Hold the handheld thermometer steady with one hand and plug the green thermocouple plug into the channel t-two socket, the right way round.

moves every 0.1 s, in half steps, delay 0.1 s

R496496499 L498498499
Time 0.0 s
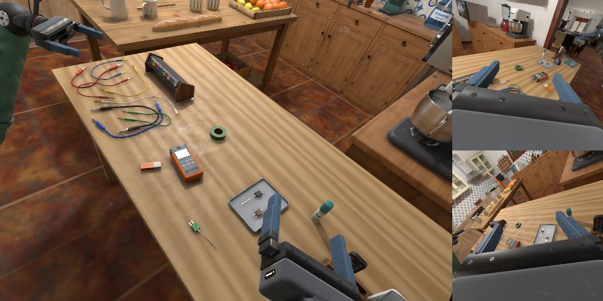C547 R545578293528520594589533467110e515644144 L416589423598510483483503401110e307686385

Re504486495
Re504458472
Re503438459
R496496499e503432459
Re502432463
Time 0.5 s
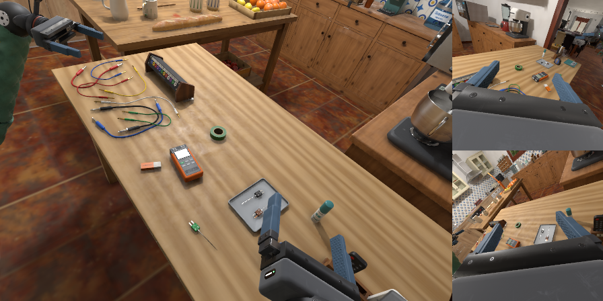C547 R545578293528520594589533467110e515636138 L416589423598510483483503401110e308686385

Re501436467
Re499440473
Re500446479
Re500450484
Re501458490 L496498501
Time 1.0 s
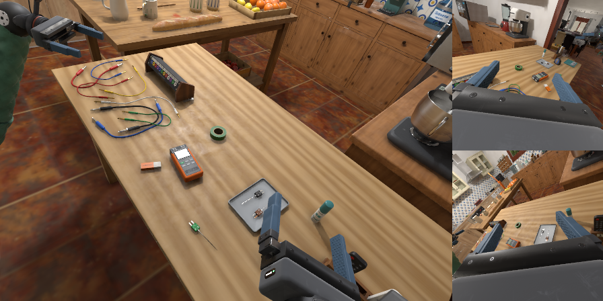C547 R545578293528520594588533467110e514617127 L416589423598510483483503401110e308686385

Re500466492
Re501472496
Re501476496
Re502484499
Re503484503
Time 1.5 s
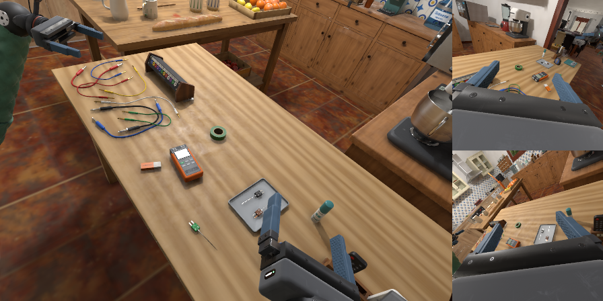C547 R545578293528520594589533467110e513605122 L416589423598510483483503401110e307686385

Re505490505
Re505490505
hold
Re505490504
hold
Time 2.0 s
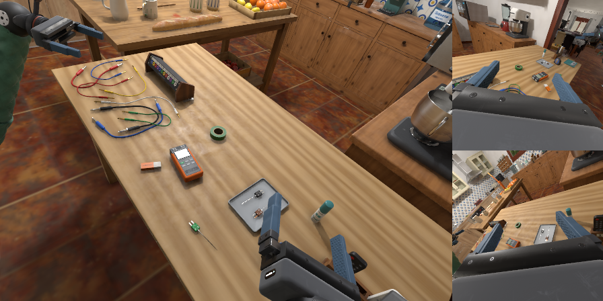C547 R545578293528520594588533467110e512599121 L416589423598510483483503401110e307686385

Re505494504
hold
Re505492505 Le506500500
hold
hold
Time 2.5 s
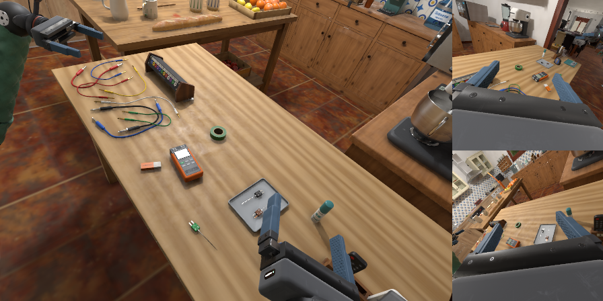C547 R545577293528520594589533467110e511596120 L416589423598510483483503401110e308686385

L496498499
hold
hold
L514504481501502504460
L532510461503504513460
L550516439505508520460
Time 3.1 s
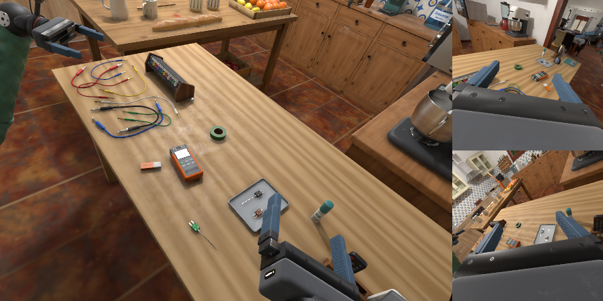C547 R545578293528520594589533467110e511596120 L419590419597514482482503402100e308685386

L560520427505510526460e519470528
L566524421507510529460e531466529
L569526417508510529477e541462532
L569526417508510529500e547462532
L566526419507510529500e556462530
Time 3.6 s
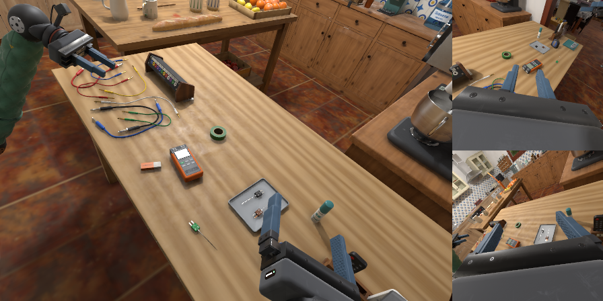C547 R545578293528520594589533467110e511596120 L435596401590536476473503404037e313678392

L569524417508510529500e567460527
L569526417509510527500e575462521
L566524419509510527500e581464516
L566528419511510528500e587464514
Re506500508 L566526419511510528500e593462509
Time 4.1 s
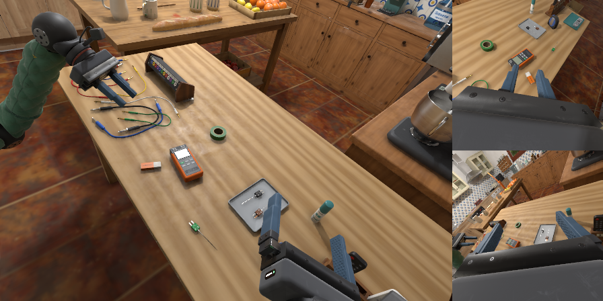C547 R545578293528520594589533467110e511596120 L455604378574562473463503407037e334666399

L566528421511510528500e595464504
L565528423511510526500e596464498
L564528420511510526500e594458497
L566528421513510528500e582432510
L563530422513510528500e571410520
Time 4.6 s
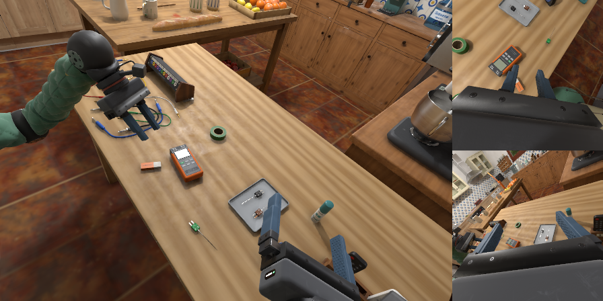C547 R545578293528520594588533467110e511595120 L473613357553581475455502411037e357654400

L560532425515510527500e572404516
L560534425515512527500e578400509
L562534426517512530500e585394501
L562538426519512530500e594390489
L557538429519512530500e598394475
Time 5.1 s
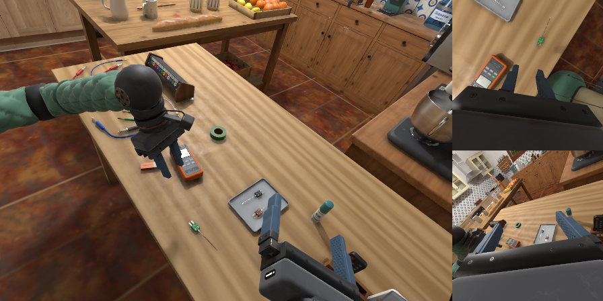C547 R545578293528520594589533467110e511595120 L490623337527595484445502416037e378626402

L557542429521512531500e604394463
L554546434524514534500e607380451
L551552435527516537500e608366439
Re506506508 L539550451528514535500e600376430
L529548462525514530500e584402428
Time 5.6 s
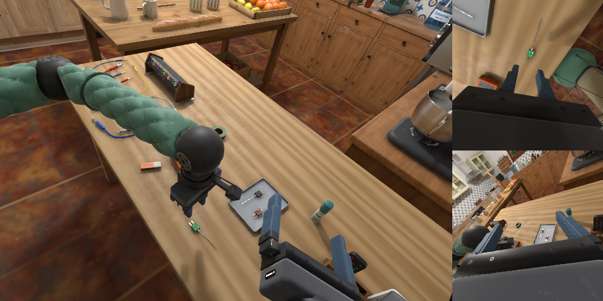C547 R545578293528520594589533467110e511595120 L504637320495600505435500424037e403594390

L517548478517510519500e564450441
L508546488509504511500
L497536497503502503500
L494526500
L496512501
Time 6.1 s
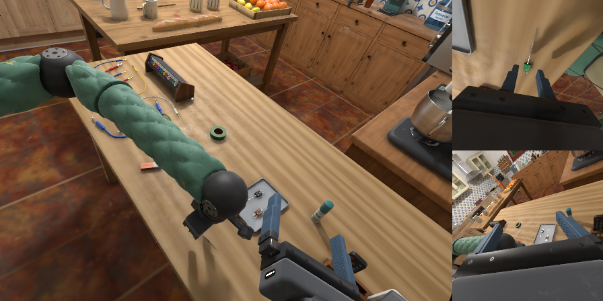C547 R545578293528520594589533467110e512595120 L507647318485598514431500427037e411588382

L498504499500500500500
hold
hold
L496496499
hold
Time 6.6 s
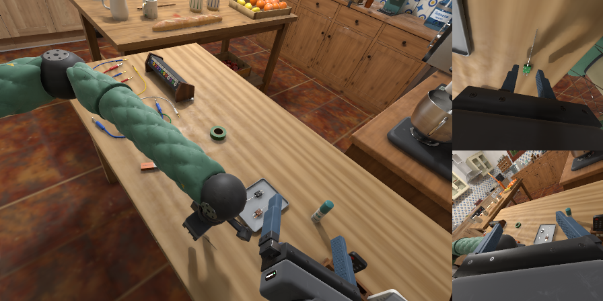C547 R545578293528520594588533467110e511595120 L507649317485598514431500428037e411589382

hold
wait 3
L496496501
L496494501
hold
hold
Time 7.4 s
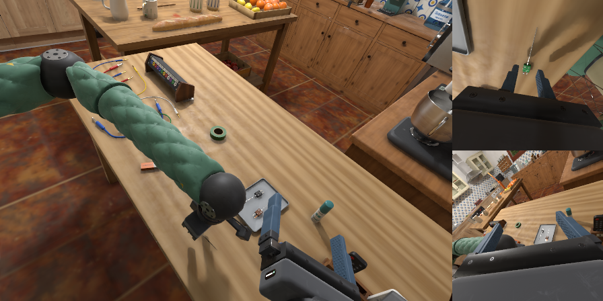C547 R545578293528520594589533467110e512595120 L506648317485598514431500427037e411589383

hold
L496500499
L496504501
L495506503
L495506503
L495508503
L495508503
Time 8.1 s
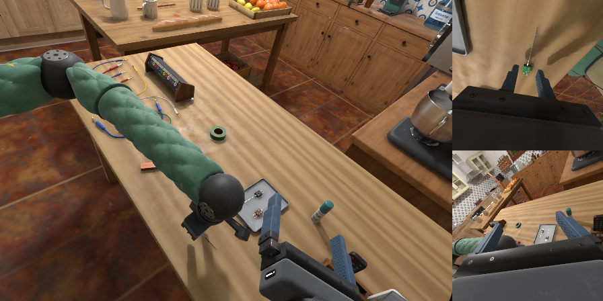C547 R545578293528520594589533467110e512595120 L506650318485598514431500428037e410590383

L495506503500498500500
L495506503
L495508503
L495506503
L496504501
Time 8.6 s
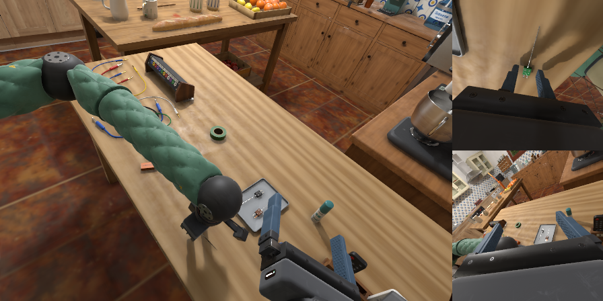C547 R545578293528520594589533467110e512595120 L505653319485598514432500427037e410592384

L496502501
L496502501
L498500501
L498500499
L498500499
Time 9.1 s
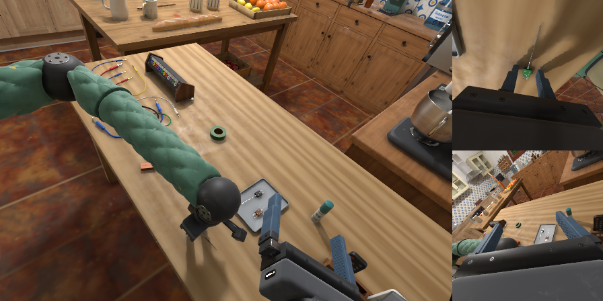C547 R545578293528520594589533467110e512595120 L505654319485598514432500427037e410592384

L496502501
L496502501
L498502501
L498502499
L498496499
hold
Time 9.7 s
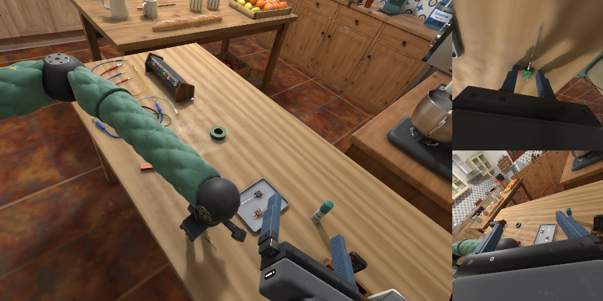C547 R545578293528520594589533467110e512595120 L505655319485598514432500427037e410593384

hold
hold
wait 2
L498498499500500500464
hold
hold
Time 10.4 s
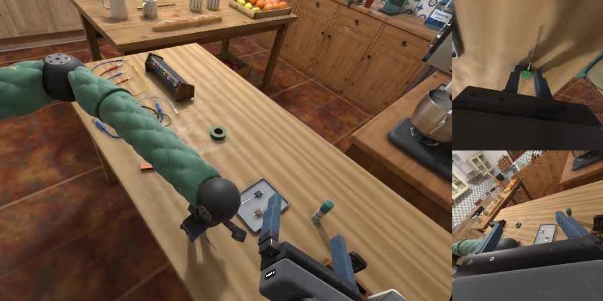C547 R545578293528520594589533467110e512595120 L505655319485598514432500427018e410593384

hold
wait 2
L493476509500498500500
L491458518500492500500
L488450530500474500500
L483460539500456500500
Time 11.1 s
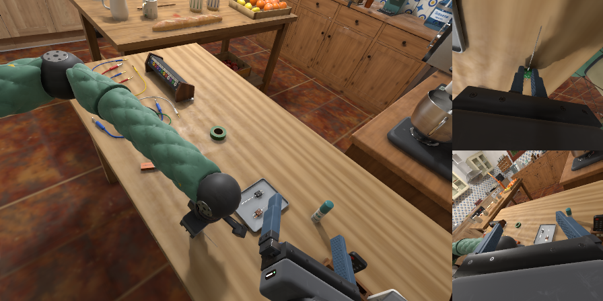C547 R545578293528520594589533467110e512595120 L505651321485598514434500425015e409591385

L482468551500446500500e476462518
L479474559500444500500e471456521
L476474564500442500500e466476526
R495500503500498500482 L472480571500442500500
R484510520496492499500 L472482579500442500500
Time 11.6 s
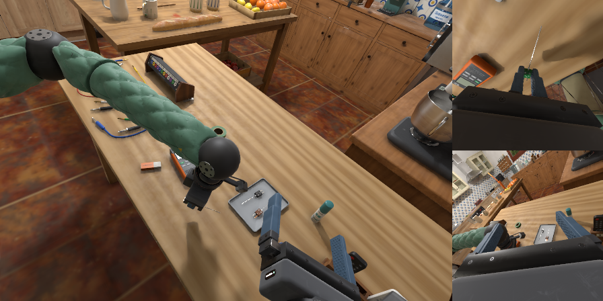C547 R545578293527520594589533467110e512595120 L499643336480598504479500402015e397582394

R470524539490486497500 L471486581500442500500
R456538560487478496500 L470490585500440500500
R446548574485472494500 L468490585500440500500
R443552579483470493500 L469492583500442500500
R438556582483468493500 L468494585500442500500
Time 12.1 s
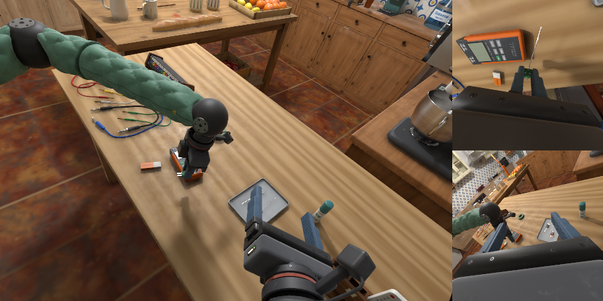C547 R537586304514528595593528478092e518600130 L493641355480598494527500404015e385583402

R438554580484468491500e544538595 L469498583500442500500
R441556579484468489500e540534601 L469498581500442500500
R442558581484468489500 L470498579500440500500
R443560579484470489500 L471500573500442500500
R443562578487470488500 L475502568502442501500
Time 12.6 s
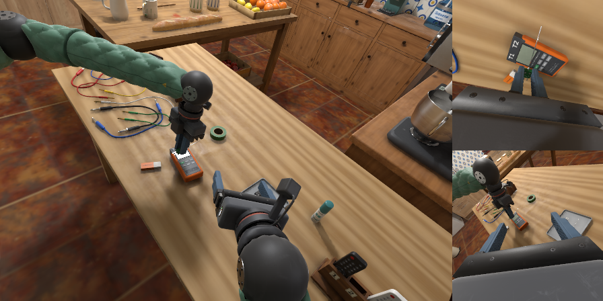C547 R521603328488543590598518505092e531611159 L485641379486598484576500435015e366584411

R446564574487470488500 L476504562502442501500
R447566572487468486500 L478504556501442498500e465508513
R449566571488468484500 L479506552501442498500e466502511
R450570569488466484500 L481504547500442500500e473506509
R453572566488466484500 L485504539500442500500e475510508
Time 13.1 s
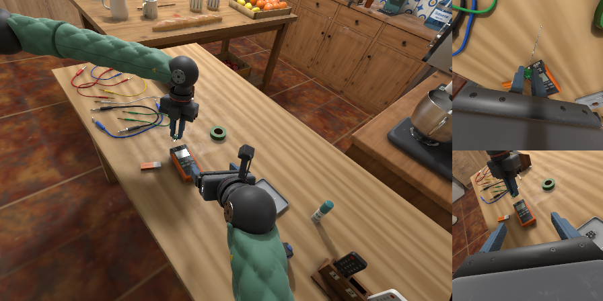C547 R509619346471554579595509528092e534619180 L480643393495598480597500477015e356584415

R460570555490468483500 L487506532500442500500
R464564546494472484500 L489506524501442498500
R474554532496482491500 L491504516501446498500
R481546524497492495500 L494502513500452500500
R487536517 L496502507500460500500
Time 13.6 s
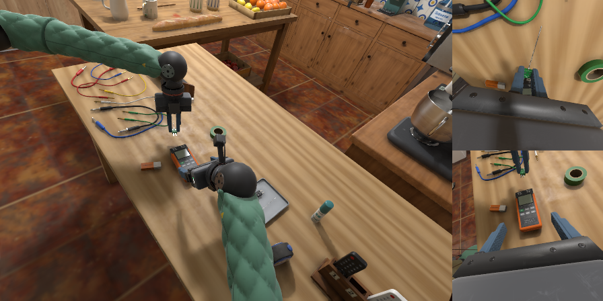C547 R500637359460564566586500552092e535626200 L478645401506598480596500528015e347584417

R491524510 L499504504500468500500
R495510505 L503506497500480500500
L507506490500488500500
L505502491
hold
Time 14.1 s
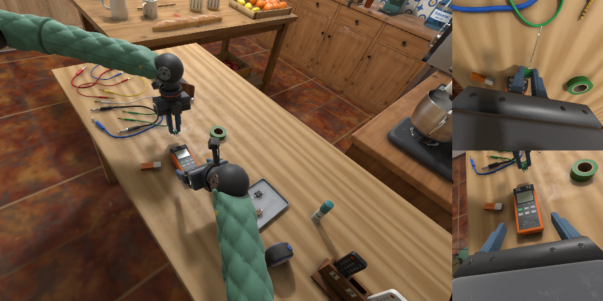C547 R498643362460564565585500553092e534628203 L479647401511598482585500552015e346585418

hold
R498496499
Re500500508
hold
hold
hold
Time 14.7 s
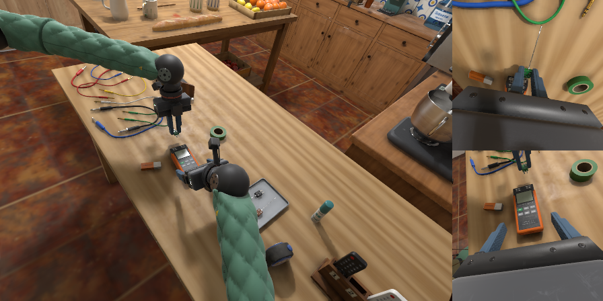C547 R498643362460564565585500552092e534628202 L479647401511598482586500552015e346585418

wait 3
R496494501
hold
R496494499
hold
hold
R498512499 L503506490
R498526499 L507516483500498500500
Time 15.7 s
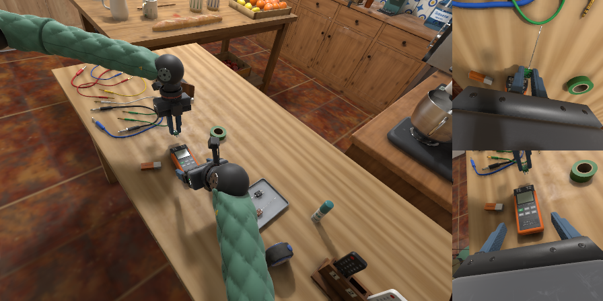C547 R498642362460564565585500552092e534627202 L479647401511598482586500552015e346585418

R495536505 L508520479
R490536512 L508518479
R488532513 L507514483
R489520509 L504508487
R495508505 L502502492
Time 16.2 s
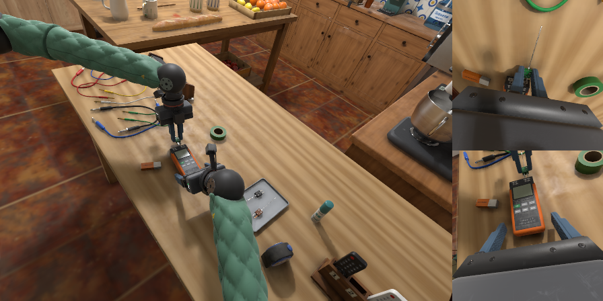C547 R497652364460564565585500553092e533632204 L481652396511598482585500553015e349587417

hold
R498498499
R496498499500500500460
R498496499500500500460
R498496499500500500460
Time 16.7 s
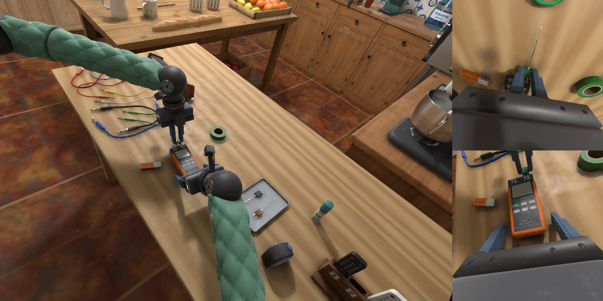C547 R496653365460564565585500552091e533632204 L482652396511598482585500553015e349587417

R498496499500500500460
R496498499500500500460
R496498499500500500490
R496498499500500500490
R498498499500500500490
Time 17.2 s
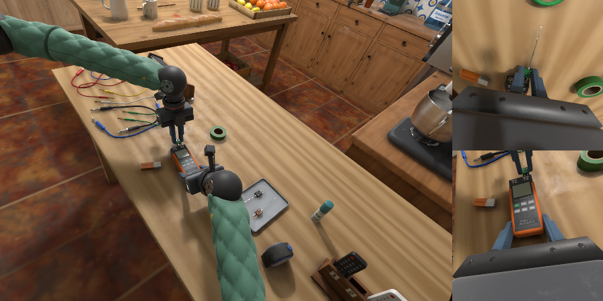C547 R496653365460564565585500552058e533632204 L482652396511598482585500553015e349587417

R498498499500500500490
R498498499500500500490
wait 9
L499498496
L500500494498500499500
L502500492
L502498494
L502496494
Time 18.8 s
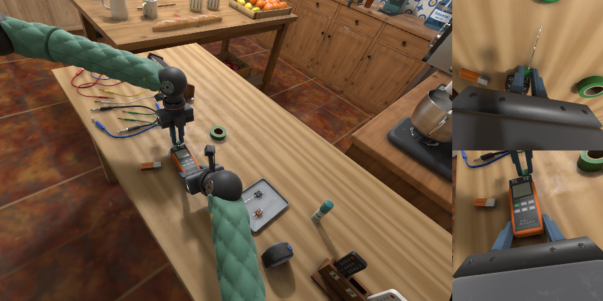C547 R496653365460564565585500552058e533632204 L482653395511598481585500553015e350587417

L500496494
L501498496
L501498496
hold
L499498496
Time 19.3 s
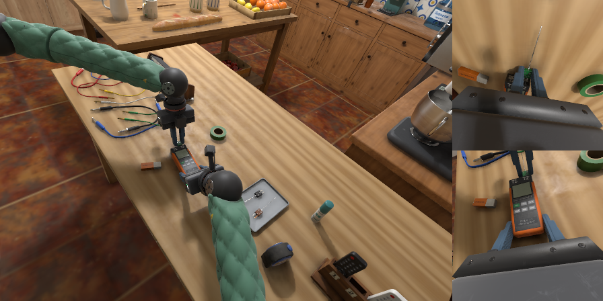C547 R497653365460564565585500552058e533632204 L483653394511598482585500553015e351587417

L500496494
L502496494
hold
L499496496
hold
hold
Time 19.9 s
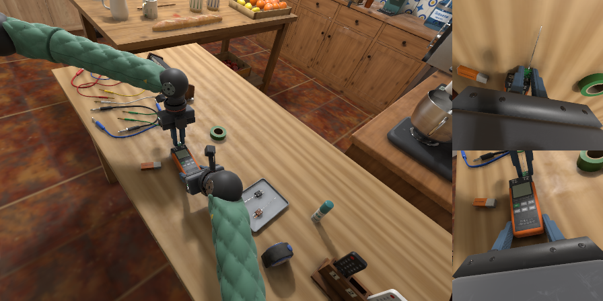C547 R497653364460564565585500552058e533632204 L483653393511598482585500553015e351587417

hold
L502498494
L503498490
L503498490
L503498490499500498500
L505498489
L506498487
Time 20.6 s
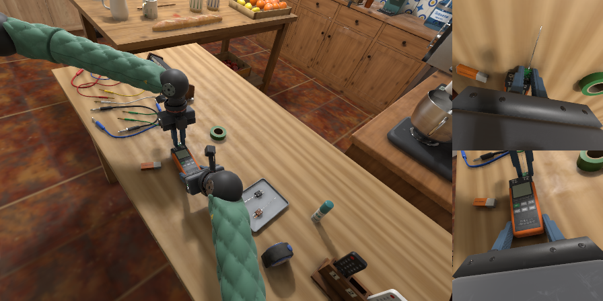C547 R497653364460564565585500552058e533632204 L484653392511598482585500553015e352587416

R495498503 L506498485
L506498485
L503498488
hold
hold
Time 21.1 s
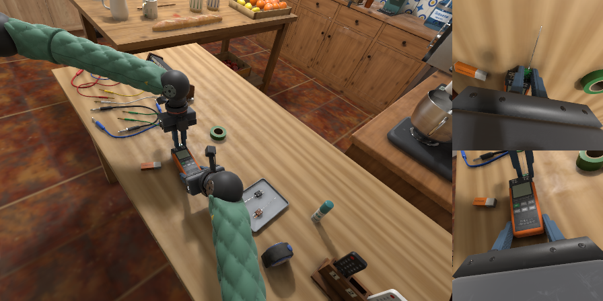C547 R497653364460564565585500552058e533632203 L485653391511598482585500553015e353587416

hold
hold
L499498496498500499500
L496498501
L493498504
L492498506500500500500
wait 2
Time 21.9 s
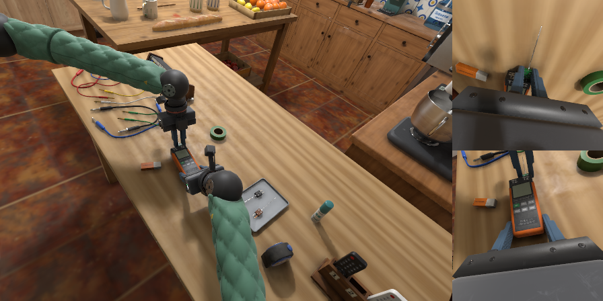C547 R496653365460564565585500552058e533632204 L484653392511598481585500553015e352588416

hold
hold
hold
R498498499500500500534 L497498503500500500527
hold
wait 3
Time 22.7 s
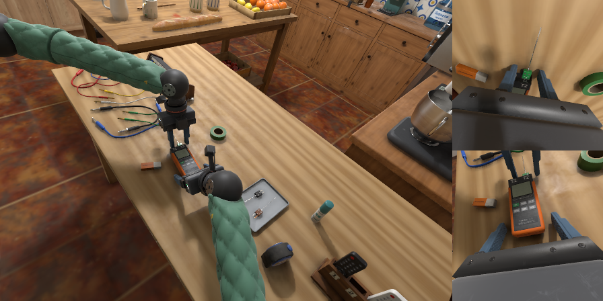C547 R497653365460564565585500553092e533633204 L484653392511598481585500553042e352588416

hold
R500484494 L496482501
R505462483 L491458502e505480497
R509438469 L482432503e496468499
R510418457 L470414502e485472502
R508410450 L462408504e476474504
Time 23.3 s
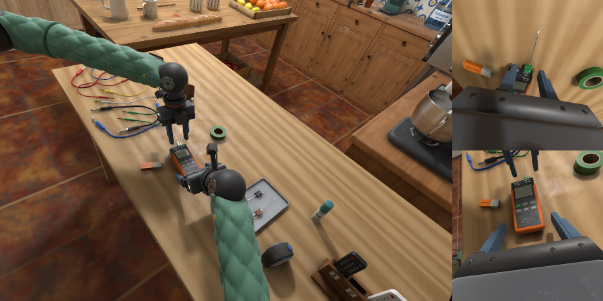C547 R498644360460564565585500552092e534627199 L482644393511598482585500553042e348581417

R503418451 L458416501e477470502
R501432459 L461432499e481476501
R500444465 L466444501e483486501
R499460475 L475460499
L485478500
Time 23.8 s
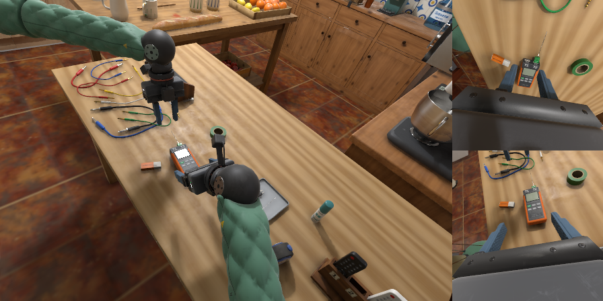C547 R499626349460564565585500552092e535620191 L473625393511598482585500553042e340574418

hold
R498498501
hold
hold
hold
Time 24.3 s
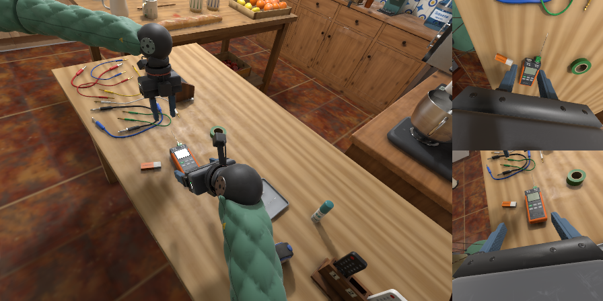C547 R499625348460564565585500552092e535620191 L472624393511598481585500553042e339574418

hold
hold
hold
hold
hold
